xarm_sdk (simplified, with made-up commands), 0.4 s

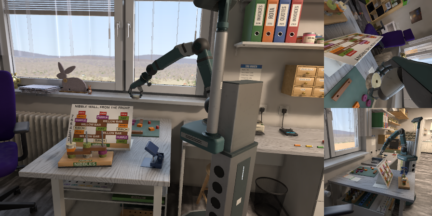R 603 175 1077, 30 -28 -91, 67 74 -1, 39, tips 16 19 124, 24 73 125, 6 72 125. Base. Camera -622 975 1341, 74 -63 -23, -64 -77 4
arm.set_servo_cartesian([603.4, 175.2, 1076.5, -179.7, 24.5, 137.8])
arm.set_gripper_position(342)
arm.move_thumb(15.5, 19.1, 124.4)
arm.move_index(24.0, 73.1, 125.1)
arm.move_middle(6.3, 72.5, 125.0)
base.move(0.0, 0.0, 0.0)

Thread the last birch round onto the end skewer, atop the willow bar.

arm.set_servo_cartesian([551.0, 266.8, 1081.9, -179.5, 24.1, 148.2])
arm.set_gripper_position(210)
arm.move_thumb(16.4, 36.0, 120.7)
arm.move_index(22.8, 63.8, 123.4)
arm.move_middle(6.2, 63.2, 122.4)
